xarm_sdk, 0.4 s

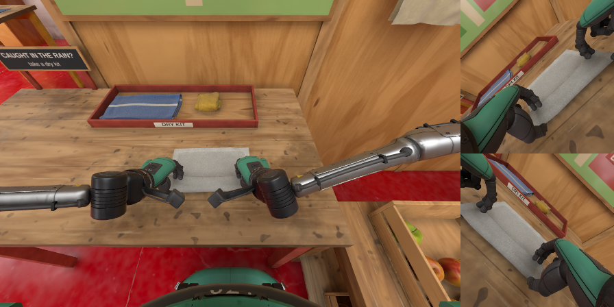R 376 -39 864, 12 2 -99, 97 20 12, 34, tips 15 22 125, 24 72 125, 6 72 125, -10 40 66, -22 39 59. L 370 160 865, 10 -2 -99, -98 18 -10, 35, tips 15 -22 124, 24 -72 126, 6 -72 125, -10 -40 66, -22 -39 60. Base. Head 0 46. Camera 121 0 1318, 62 0 -78, 0 -100 0
right.set_servo_cartesian([376.1, -38.9, 864.0, 173.2, 0.0, 101.5])
right.set_gripper_position(305)
right.move_thumb(14.9, 22.3, 124.5)
right.move_index(23.6, 71.6, 125.2)
right.move_middle(6.4, 71.8, 125.3)
right.move_ring(-10.0, 40.3, 66.2)
right.move_little(-21.6, 38.8, 59.4)
left.set_servo_cartesian([369.9, 160.4, 865.3, -174.1, -0.2, -100.3])
left.set_gripper_position(308)
left.move_thumb(14.6, -22.0, 124.3)
left.move_index(23.7, -71.6, 125.6)
left.move_middle(6.5, -71.9, 125.3)
left.move_ring(-9.8, -40.0, 66.0)
left.move_little(-21.5, -38.9, 59.6)
base.move(0.0, 0.0, 0.0)
head.move(0.1, 45.8)

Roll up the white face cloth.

right.set_servo_cartesian([376.6, -37.7, 836.3, 166.5, -0.1, 101.7])
right.set_gripper_position(306)
right.move_thumb(15.0, 22.2, 124.5)
right.move_index(23.6, 71.9, 125.2)
right.move_middle(6.3, 72.1, 125.3)
right.move_ring(-10.0, 40.5, 66.5)
right.move_little(-21.0, 38.9, 59.2)
left.set_servo_cartesian([368.3, 158.5, 837.0, -167.5, -0.6, -100.2])
left.set_gripper_position(315)
left.move_thumb(14.8, -22.2, 124.3)
left.move_index(23.7, -71.9, 125.6)
left.move_middle(6.4, -71.7, 125.2)
left.move_ring(-9.8, -39.9, 66.5)
left.move_little(-21.3, -38.9, 59.7)
base.move(0.0, -0.1, 0.0)
